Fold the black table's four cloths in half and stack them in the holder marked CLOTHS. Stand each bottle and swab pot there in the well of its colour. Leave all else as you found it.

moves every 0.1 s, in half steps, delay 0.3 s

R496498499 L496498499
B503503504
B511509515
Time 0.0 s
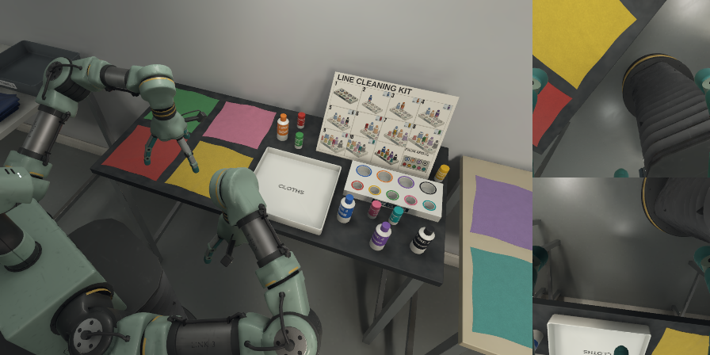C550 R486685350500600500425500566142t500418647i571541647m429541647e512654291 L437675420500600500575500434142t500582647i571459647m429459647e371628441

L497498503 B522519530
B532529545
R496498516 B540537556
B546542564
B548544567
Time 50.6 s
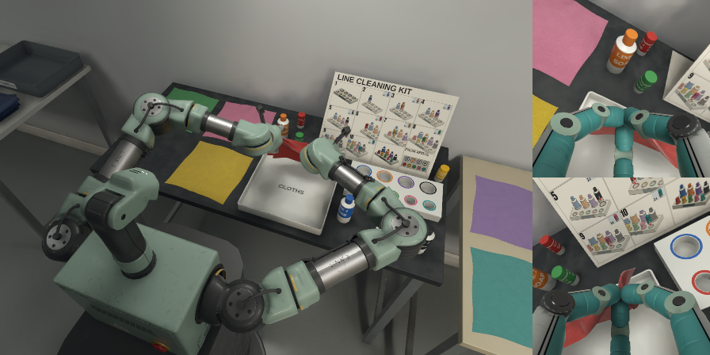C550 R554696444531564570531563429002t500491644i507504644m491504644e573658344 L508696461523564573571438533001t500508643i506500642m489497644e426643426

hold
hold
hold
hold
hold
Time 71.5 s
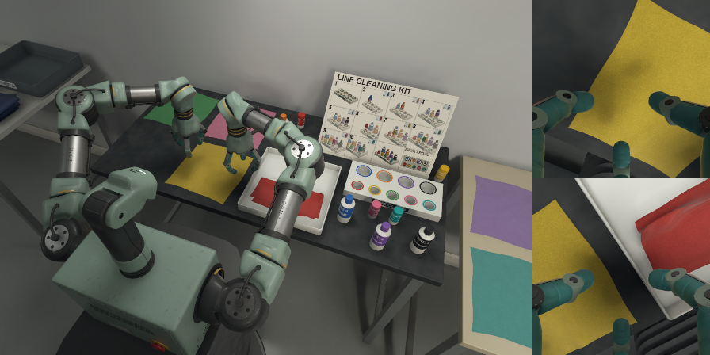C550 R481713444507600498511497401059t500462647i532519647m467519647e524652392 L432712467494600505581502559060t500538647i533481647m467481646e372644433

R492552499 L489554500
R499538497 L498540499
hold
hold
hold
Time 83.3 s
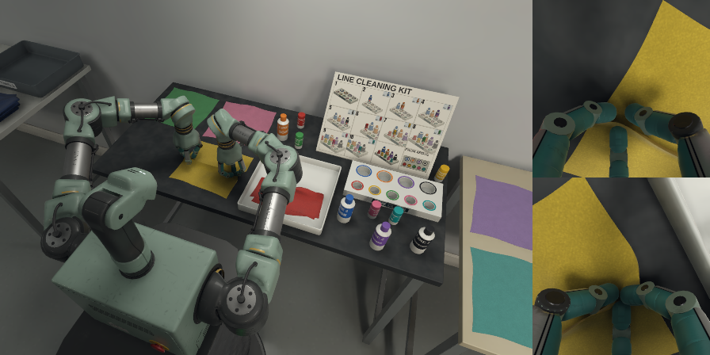C550 R472733453508600502509501400003t500489643i507504643m491506642e512665399 L429732472496600507581499558013t500512647i512493647m486488647e371657436

Rt500503499m502498499 Lt500495500i495503500
Rt500503499i496498498 Lt500494500i494504499
Rm502498499 Lt500494499i493505498
Lt500496498i494505497m502505499
Rt500503499i496497498 Lt500492495i489508493m508507496
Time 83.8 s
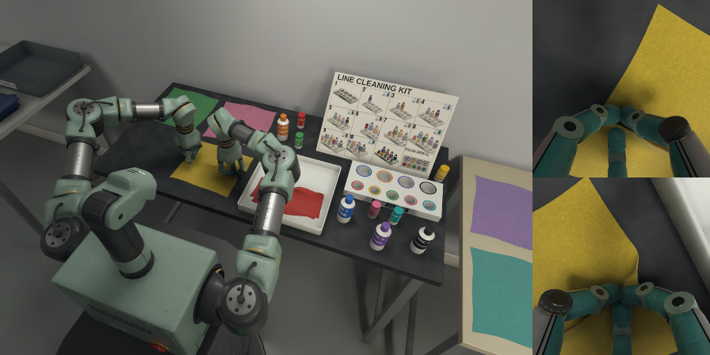C550 R472733454508600501509501400002t500490644i506504643m492505643e511665399 L430732473496600507581499558007t500506647i507495648m486486647e372657437

L503504497t500490494i486510491m511508495
Rm503498499
hold
Lm509506495
hold
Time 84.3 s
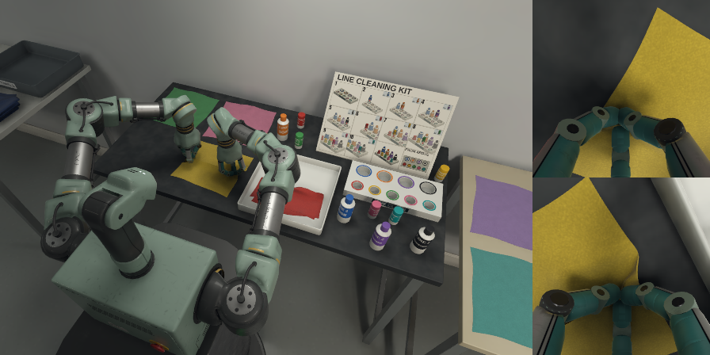C550 R472733454508600501509501400001t500490644i506504643m492505643e511665399 L430732474496600508581499558002t500503647i505494648m486491646e372657437

Rt500504499m503497498
Rt500504498i495496497 Lt500490495i486511491m510507495
Rt500509496i489493493m509494494 Lt500485492i480514486m516510491
Rt500511494i487491491m512492492 Lt500483490i478516483m518511489
hold
R501500498i487491491
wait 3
R501496498 L503500497
R501492498 L503496497
R501488498 L503490497
R499484497 L503486497
R499480497 L501480496
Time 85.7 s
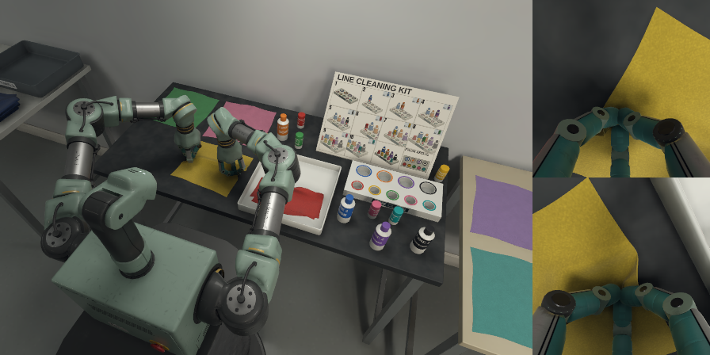C550 R472733455509600502509501400000t500491644i505504643m494505643e511665399 L430732473496600508581499558001t500503647i505494648m488492646e372657437

R500478496 L501476496
R500478496 L501476496
R500478496 L501478496
R501480498 L501482496
R501482498 L501484496
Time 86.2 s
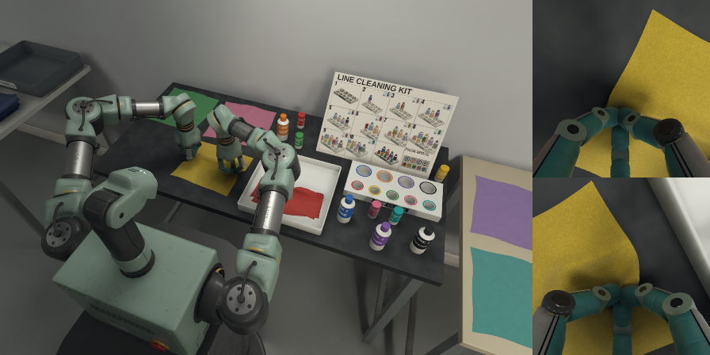C550 R472730455508600501509501400000t500491644i505504643m494505643e511664399 L431730473496600508581499558001t500503647i505494648m488492646e372655436

L501488496
hold
L501494496
hold
hold
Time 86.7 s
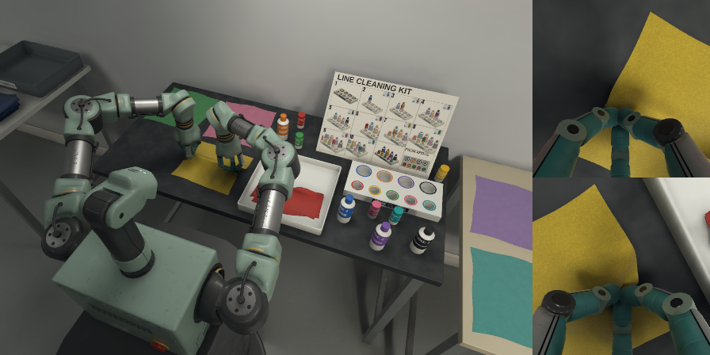C550 R472727455508600502509501400000t500491644i505504643m494505643e511661399 L431727473496600508581499558001t500503647i505494648m488492646e372654436

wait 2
R501484496500498500500 L501484496
R501472498 L501470496500498500500
R501456498 L501456496499498502500
R501450498497498501500 L500450494497496501500
R503444499497496501500 L500444494
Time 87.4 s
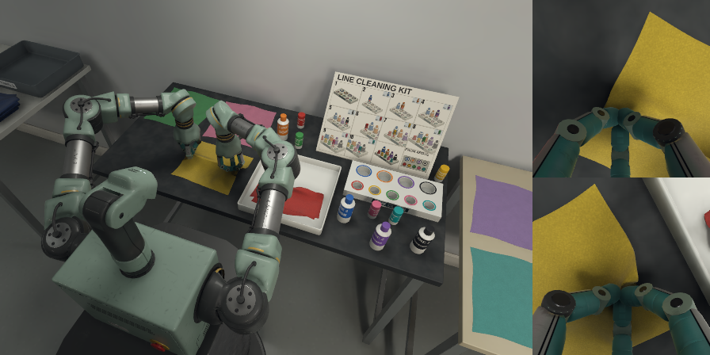C550 R472726455509600501510501400000t500491645i505504643m494505643e511661399 L431726473496600508581499558001t500503647i505494648m488492646e372653436

R503442499 L500440494497496501500
R503436499497496501500 L500436494497496501500
R501434498497496503500 L498434493497496503500
R502434494497496503500 L500436489497496503500
R502436490495496502500 L500436483497496503500
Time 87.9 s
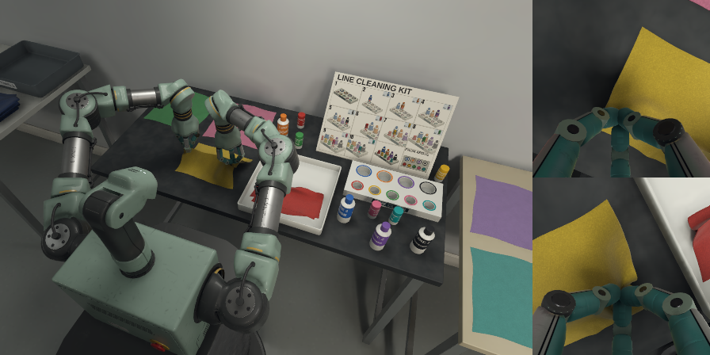C550 R472717455508600500512499401000t500491645i505504643m494505643e509655398 L431717473495600506580500560001t500503647i505494648m488492646e373648434

R505442481 L503442475497494501500
R506446472497496501500 L503446469497496501500
R507454460 L503454458497496501500
R506462451 L505462448
R507472438 L508472435
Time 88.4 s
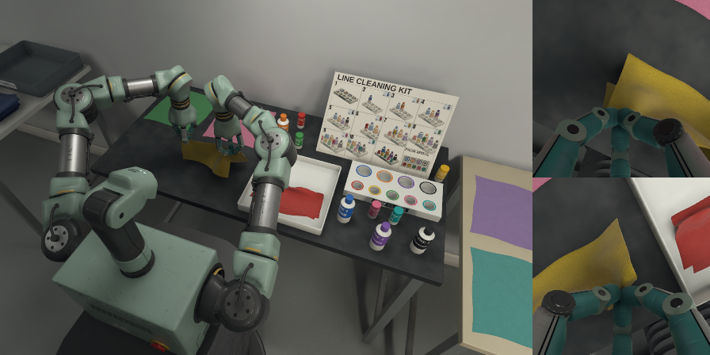C550 R472705454507600498514497401000t500491645i505504643m494505643e507648396 L431705470494600504578503562001t500503647i505494648m488492646e374641432

R507480426e555490480 L508480424
R510486418 L508488417
R510492412 L508492411
R512494408 L510494407
R510496406 L510496406
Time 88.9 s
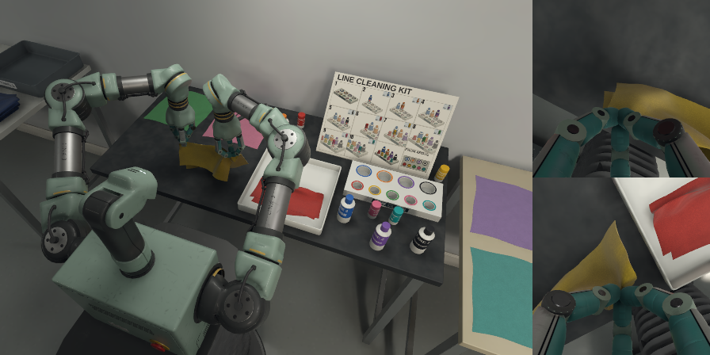C550 R473699444507600498516497401000t500491645i505504643m494505643e515642392 L432699460493600503577503563001t500503647i505494648m488492646e372636430

R511496404 L510494406
R512496402 L510496406
R515496405 L515494405
R521496407498500499500 L520496409
R529496413 L529496413
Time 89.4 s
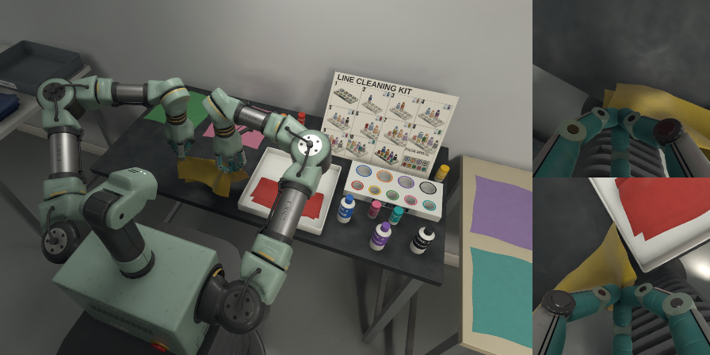C550 R475698426507600498516497401000t500491645i505504643m494505643e527641387 L434698442493600503577503563001t500503647i505494648m488492646e368635428

R538496418 L537498420
R548498426 L548500426
R556498432 L556500432
R565500437 L567500438
R572500442 L572500442
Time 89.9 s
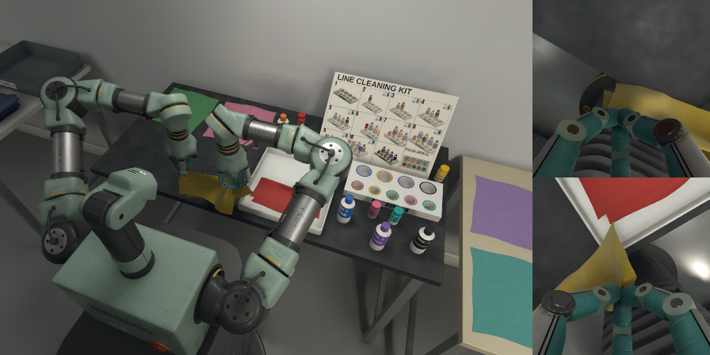C550 R479698411507600498515497401000t500491645i505504643m494505643e538641381 L438698427493600503577503563001t500503647i505494648m488492646e372633428

R575500445 L576500446
R576500448 L576502448
R575500449 L576502448
R575500449 L573502449
R572500451 L572500451
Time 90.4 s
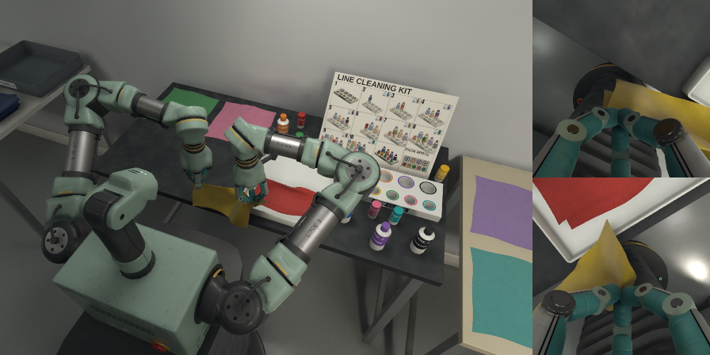C550 R493698398507600498515497401000t500491645i505504643m494505643e551642370 L452698414493600503577504563001t500503647i505494648m488492646e386632429

R570500452 L570500452
R567500453 L567500453
R564502456 L564502456
R559504458 L561506459
R553508462 L554510465
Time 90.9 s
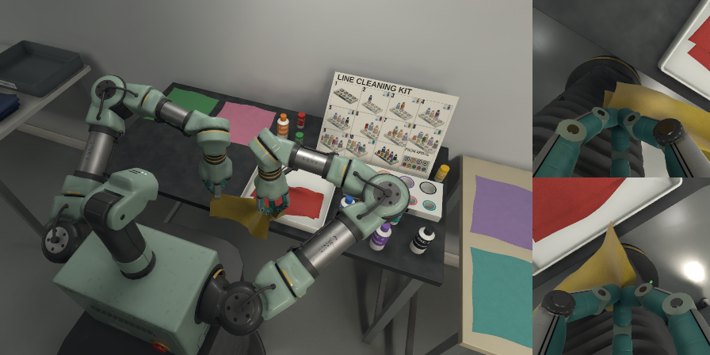C550 R508699389506600498515497401000t500491645i505504643m494505643e563644356 L466699405493600503577504563001t500503647i505494648m488492646e404632428

R544514468 L546516470
R538520474 L538520474
R532522478 L532522478501500498500
R529524481 L527524480
R520530486 L520530486
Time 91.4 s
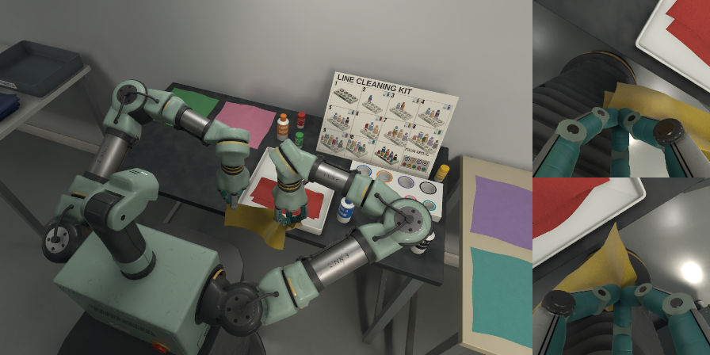C550 R519701381506600498515497401000t500491645i505504643m494505643e571646343 L478701398493600503577504563001t500503647i505494648m488492646e417633424

R512536492 L512536492
R505540498 L506540496
R500538500 L500538500
R498526499 L500528500
R498514499
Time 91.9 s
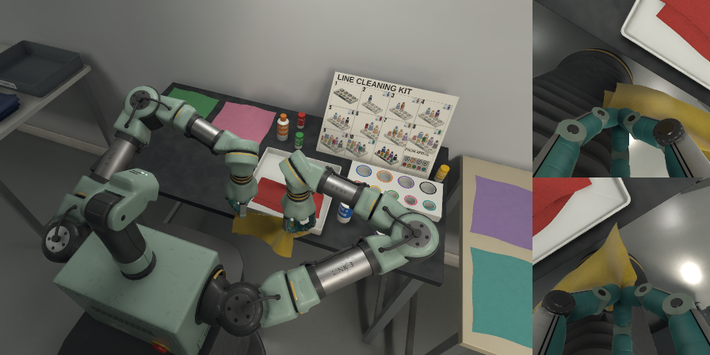C550 R524707379507600497515496401000t500491645i505504643m494505643e574651337 L483707395493600503577503563001t500503647i505494648m488492646e424637424

hold
hold
L496498499
hold
hold
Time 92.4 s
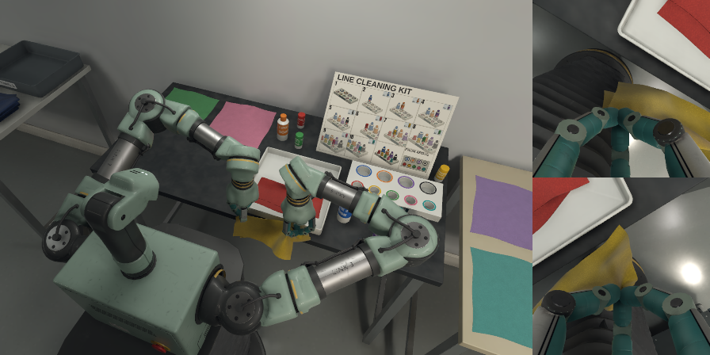C550 R524711379507600497515496401000t500491645i505504643m494505643e575654337 L483712395493600503577503563001t500503647i505494648m488492646e425640425

hold
R494496498 L496498500
R494496500 L494498500
hold
hold
R496498499
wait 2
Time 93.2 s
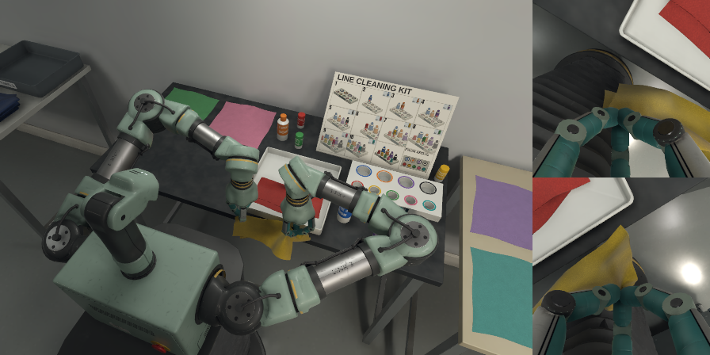C550 R524711379507600497515496401000t500491645i505504643m494505643e575654337 L483712395493600503577503563001t500503647i505494648m488492646e425640425

hold
R495498492 L495498492
R491500484 L491500484
R490502477 L490502477
R488506474 L488506474
R490512477 L490512477
R490518481 L490518481
R493522491 L495522492
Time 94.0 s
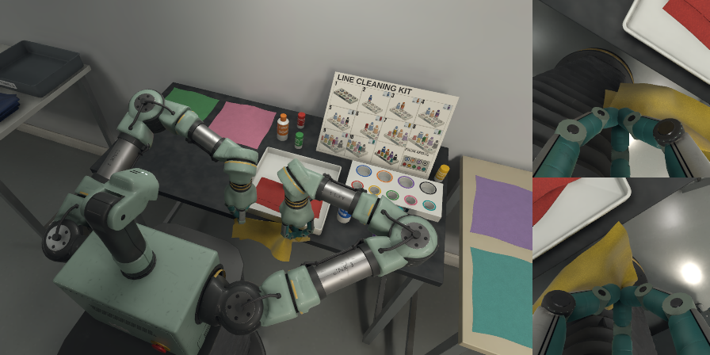C550 R523712377507600497515496401000t500491644i505504643m494505643e575654337 L482712393493600503577503563001t500503647i505494648m488492646e425640425

R497524501 L497526501
R502520516 L502522516
R507516526 L507516526
R512508537 L512508537
R514506542 L514504542
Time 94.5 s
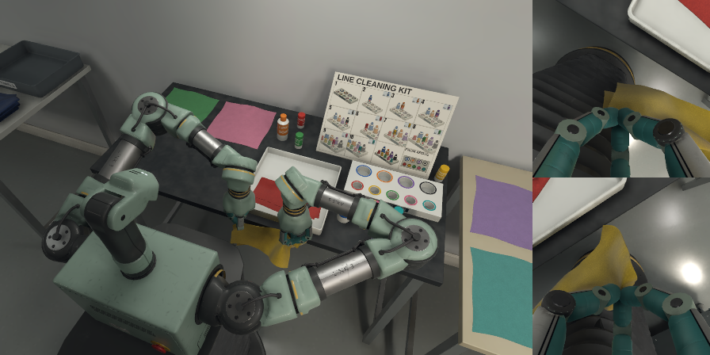C550 R522716375507600497515496401000t500491644i505504643m494505643e576656337 L481716391493600503577503563001t500503647i505494648m488492646e426643425

R516502547500500500500 L516502547
R516500547 L516500549498500499500
R517496550497500501500 L516498549497500501500
R517494550 L517494550
R517492551497500501500 L517492550497500501500
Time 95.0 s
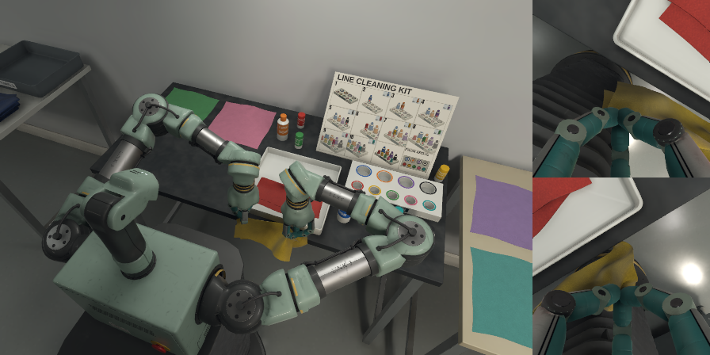C550 R525718382507600497515496401000t500491644i505504643m494505643e575658339 L484718398493600503577503563001t500503647i505494648m488492646e426645426

R517492550497500501500 L517492550496500500500
R517492550496500500500 L517492551495500502500
R519492550495500502500 L517494551495500502500
R519494552495502502500 L517494551495500502500
R517494551495502502500 L517496550493500502500
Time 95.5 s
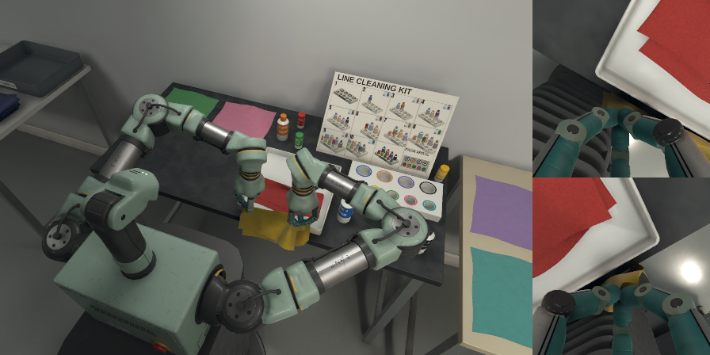C550 R529717392505600495516494401000t500491644i505504643m494505643e573657343 L487718408492600500577506563001t500503647i505494648m488492646e425645427

R517496550493502502500 L517496550493498502500
R516498547493500502500 L516498549493498502500
R516500547493500502500 L516498547493498502500
R514500546493500502500 L515500544493500502500
R515498544493500502500 L515500544493500502500
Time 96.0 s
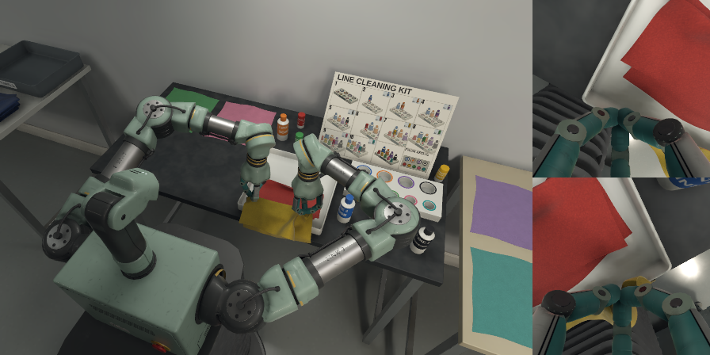C550 R533717402504599490515490402000t500491644i505504643m494505643e571656349 L491717418491599495577510563001t500503647i505494648m488492646e427647426

R514500542493500502500 L514500542495500502500
R513500539495500502500 L513500539495500502500
R512502537495500502500 L512502537495500502500
R511502532 L511502534
R510504530497500501500 L509502531496500500500
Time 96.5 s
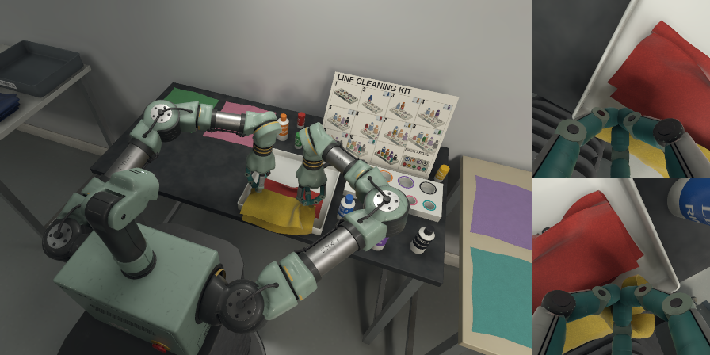C550 R536717411502599485515485402000t500491644i505504643m494505643e567655356 L495718427489599491576515563001t500503647i505494648m488492646e431649425

R509504527497500501500 L507502526497500501500
R508502524497500501500 L506502524497500501500
R504500517 L503502514
hold
hold
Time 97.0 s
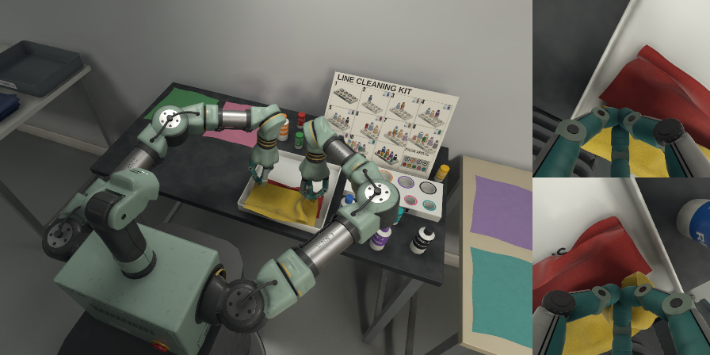C550 R538718417501598483515483403000t500491644i505504643m494505643e563655361 L497719433488598488576517562001t500503647i505494648m488492646e436652423

hold
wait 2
R500500504 L500500504
R502502511 L502504511
R505506519 L504506517
R507510522 L505510521
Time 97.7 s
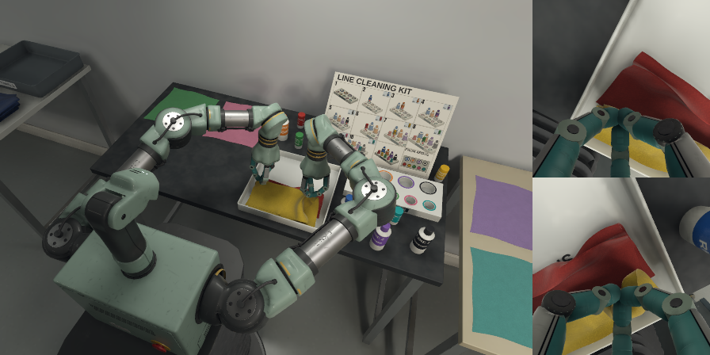C550 R539719419500598482515482403000t500491644i505504643m494505643e562655363 L498719435487598487576518562001t500503647i505494648m488492646e438653422

R508512524 L506512524
R507514526 L507514526
R509516527 L507516526500500500500
R508518524 L507518526
R509520523 L506520524
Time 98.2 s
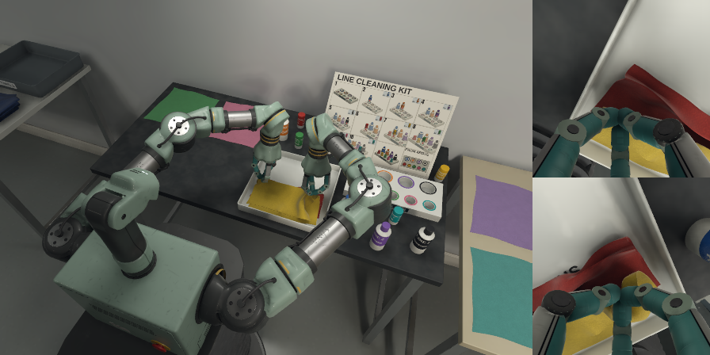C550 R541721423500598482515482403000t500491644i505504643m494505643e560656366 L499721439487598487576518562001t500503647i505494648m488492646e441655421

R507518522 L505520521
R505516519 L502518516
R502514516 L499516513
R501510509 L498510506
hold
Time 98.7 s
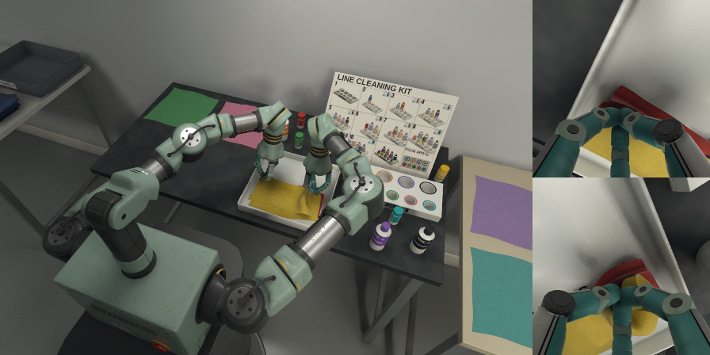C550 R543725428500598482515482403000t500491644i505504643m494505643e558659370 L502725445487598486576519562001t500503647i505494648m488492646e447661417

hold
hold
hold
hold
hold
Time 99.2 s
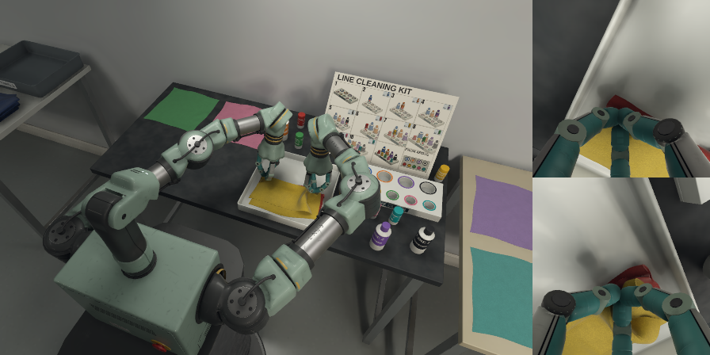C550 R543727430500598482515482403000t500491644i505504643m494505643e556660371 L502727447487598487576518562001t500503647i505494648m488492646e451666414

Rt500509495i490493493m509493494 Lt500487491i481514485m515510490
Rt500501499i499498498m501498499 Lt500499496i494507492m507505495
Rt500491501i510504502m491504502 Lt500514500i509499497m497500499
Rt500488502i514507503m488506503 Lt500517501i514495499m494497501
Rt500488502m488506503 Lt500518501i515493500m492495502
Rt500494501m493504502 Lt500510500i510495501m494496502
Lt500503500i504498501
Lt500499500
R496494499 L493496497
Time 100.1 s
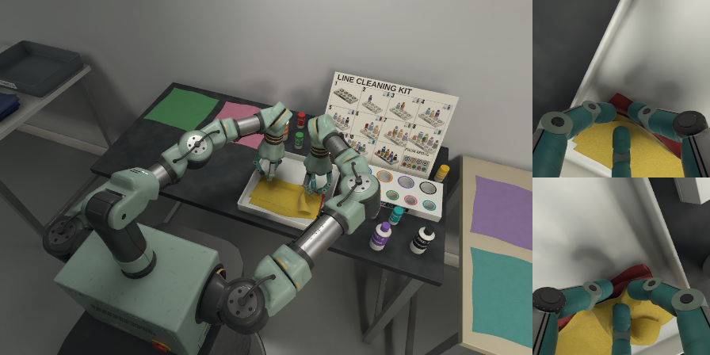C550 R543727430500598482515482403021t500480646i516509646m484509645e557660371 L502727447487598487576518562021t500519647i515491646m484491646e451666414

R497490501503500499500 L494492498503500499500i499500500
R497484501505500498500 L494486498508500497500
R499480502510500495500 L494480498512500496500
R497474501513500494500 L494474498515500495500
R497470501515498493500 L494470498515502493500
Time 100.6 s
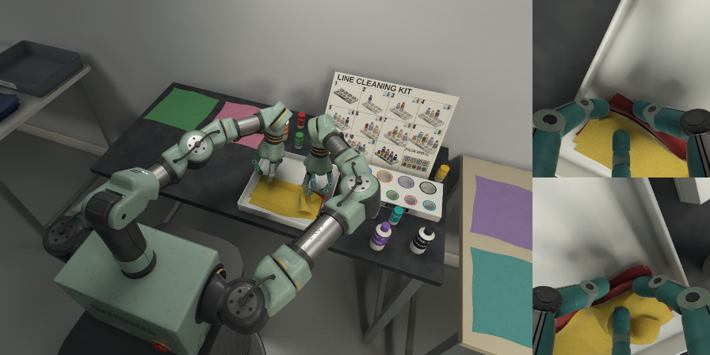C550 R543727430500598482515482403027t500478646i519511646m481511646e556660371 L502727447487598487576518562028t500522647i519489647m481489647e451666414

R496466499517498494500 L495464496515502493500
R499462497517498494500 L495460496515502493500
R498458495517500494500 L495458492515502493500
R495456492517500494500 L495458492518500492500
R494458489518498492500 L492460488518502492500
